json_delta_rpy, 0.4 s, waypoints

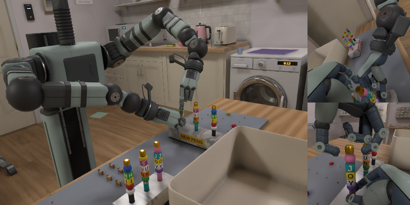R 541 104 67, -6 74 -67, 100 8 0, 2, tips 14 29 104, 13 49 105, 6 38 52, -8 36 47. L 543 109 140, -22 -14 -96, -53 85 0, 18, tips 14 -17 91, 14 -59 92, 6 -36 59, -8 -34 54. Base. Camera 1003 -509 410, -65 69 -32, 74 67 -8

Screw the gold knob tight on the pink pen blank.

{"right": {"position": {"x": -0.2, "y": 1.2, "z": -0.4}, "grip": 0.00, "thumb": {"thumb_x": 2.2, "thumb_y": 10.0, "thumb_z": -3.1}, "index": {"index_x": 1.1, "index_y": -8.0, "index_z": -3.4}, "middle": {"middle_x": 0.0, "middle_y": 0.1, "middle_z": 0.0}, "ring": {"ring_x": 0.0, "ring_y": -0.2, "ring_z": 0.6}}, "left": {"position": {"x": 0.3, "y": 0.4, "z": 1.6}, "rotation": {"roll": 0.0, "pitch": 0.1, "yaw": 1.0}, "grip": 0.21, "thumb": {"thumb_x": -0.3, "thumb_y": -1.3, "thumb_z": -0.8}, "index": {"index_x": -0.6, "index_y": -0.6, "index_z": 0.1}, "middle": {"middle_x": -1.0, "middle_y": 0.0, "middle_z": 2.4}, "ring": {"ring_x": 0.0, "ring_y": 0.0, "ring_z": 1.4}}}
